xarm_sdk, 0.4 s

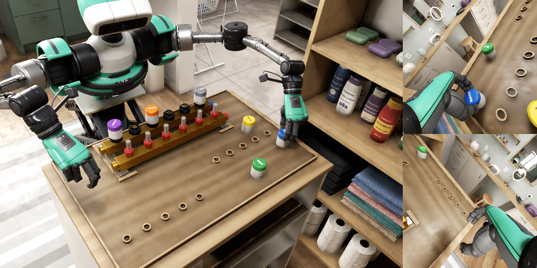R 581 -330 1021, 0 1 -100, 94 35 0, 55, tips 14 12 124, 24 81 125, 6 81 125, -10 40 66, -22 39 60. L 686 337 923, 0 -1 -100, -87 49 0, 35, tips 15 -22 124, 23 -72 125, 5 -72 125, -10 -41 58, -21 -40 53. Base. Camera 1216 -487 1707, -57 49 -66, 60 80 6
right.set_servo_cartesian([581.4, -330.1, 1021.3, 180.0, -0.3, 110.8])
right.set_gripper_position(485)
right.move_thumb(14.5, 11.6, 123.7)
right.move_index(23.8, 81.5, 125.4)
right.move_middle(6.0, 81.3, 125.2)
right.move_ring(-10.2, 39.9, 66.0)
right.move_little(-21.7, 38.6, 59.9)
left.set_servo_cartesian([686.1, 336.8, 923.0, -179.8, -0.5, -119.1])
left.set_gripper_position(310)
left.move_thumb(15.1, -22.0, 124.0)
left.move_index(23.0, -72.0, 125.3)
left.move_middle(4.7, -71.9, 124.9)
left.move_ring(-9.6, -40.8, 57.9)
left.move_little(-21.3, -40.5, 52.6)
base.move(0.0, 0.0, 0.0)

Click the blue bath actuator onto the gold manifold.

right.set_servo_cartesian([580.9, -330.3, 1021.7, 179.9, -0.3, 110.8])
right.set_gripper_position(483)
right.move_thumb(14.6, 11.3, 123.9)
right.move_index(23.7, 81.3, 125.4)
right.move_middle(6.1, 82.0, 125.1)
right.move_ring(-10.3, 39.9, 65.8)
right.move_little(-21.4, 38.6, 60.0)
left.set_servo_cartesian([634.8, 296.9, 983.9, -179.8, -0.4, -123.2])
left.set_gripper_position(177)
left.move_thumb(20.5, -66.7, 103.4)
left.move_index(20.6, -46.3, 117.2)
left.move_middle(5.0, -47.7, 114.9)
left.move_ring(-10.1, -41.6, 56.7)
left.move_little(-21.0, -40.7, 52.1)
base.move(0.0, -0.1, 0.0)
